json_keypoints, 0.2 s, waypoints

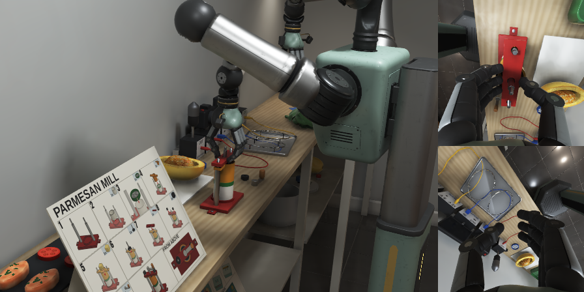R 456 -499 321, 0 0 -100, -90 44 0, 24, tips 0 -22 144, 23 20 146, 0 20 146, -23 19 146. L 408 77 156, 0 1 -100, 99 15 0, 27, tips 0 23 144, 23 -21 146, 0 -22 146, -23 -22 146. Base. Camera -340 1520 697, 45 -84 -30, -87 -48 5
{"right": {"points": [455.7, -499.8, 440.5, 475.8, -508.8, 320.6, 436.6, -489.6, 320.5], "thumb": [0.0, -21.5, 144.5], "index": [23.0, 19.5, 146.1], "middle": [0.0, 19.9, 146.4], "ring": [-23.0, 19.3, 146.5]}, "left": {"points": [407.6, 76.5, 275.7, 430.8, 80.9, 155.7, 384.3, 73.8, 155.7], "thumb": [0.0, 23.0, 144.0], "index": [23.0, -21.3, 145.5], "middle": [0.0, -21.7, 145.7], "ring": [-23.0, -22.0, 145.6]}, "base": [0.0, 0.0, 0.000]}

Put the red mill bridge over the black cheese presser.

{"right": {"points": [455.7, -500.1, 440.4, 475.9, -509.1, 320.4, 436.6, -489.8, 320.3], "thumb": [0.0, -21.4, 144.4], "index": [23.0, 18.8, 146.1], "middle": [0.0, 19.8, 146.9], "ring": [-23.0, 18.8, 146.5]}, "left": {"points": [407.3, 77.9, 271.9, 423.2, 81.3, 152.0, 391.5, 76.4, 151.9], "thumb": [0.0, 9.7, 139.2], "index": [23.0, -13.7, 143.8], "middle": [0.0, -15.0, 144.1], "ring": [-23.0, -15.1, 143.8]}, "base": [0.0, 0.1, 0.000]}
